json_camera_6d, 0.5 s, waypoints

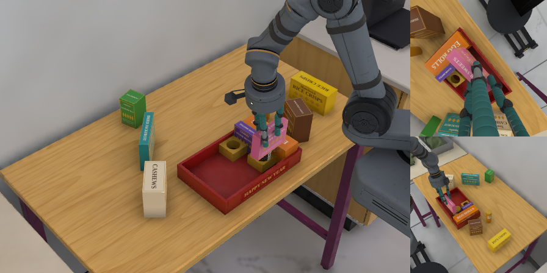R 168 -6 1588, 12 63 77, 71 49 -51, 42. Base. Camera 1216, 2 -75 -66
{"arm": {"position": [0.168, -0.006, 1.588], "rotation": [0.693, -0.605, 0.393, 0.712, 0.485, -0.508], "gripper": 0.042}, "base": [0.000, 0.000, 0.000]}

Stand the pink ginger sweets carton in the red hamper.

{"arm": {"position": [0.168, 0.005, 1.584], "rotation": [0.716, -0.587, 0.378, 0.688, 0.500, -0.526], "gripper": 0.038}, "base": [0.000, 0.000, 0.000]}
